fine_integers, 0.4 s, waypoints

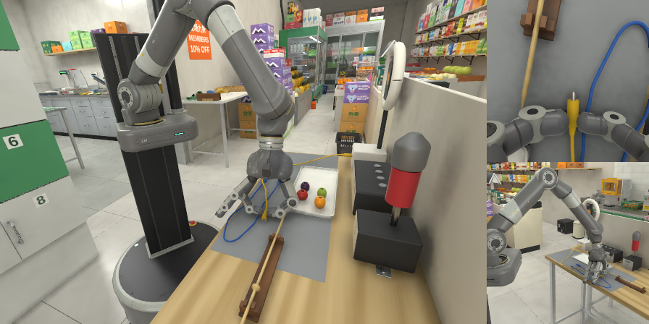R 615 167 802, 16 -21 -97, -70 -71 3, 7, tips 0 -11 154, 30 116 164, 0 19 155, -30 116 164. Camera 1009 -114 1159, -80 45 -39, 51 86 -6
61534,16669,80160,27683,-11331,3424,652,0,-1079,15450,3034,11600,16414,0,1902,15547,-3034,11599,16415

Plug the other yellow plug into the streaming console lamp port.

61598,16711,80052,27616,-11433,3398,0,0,283,14748,3034,10326,17265,0,-366,14537,-3034,10325,17266
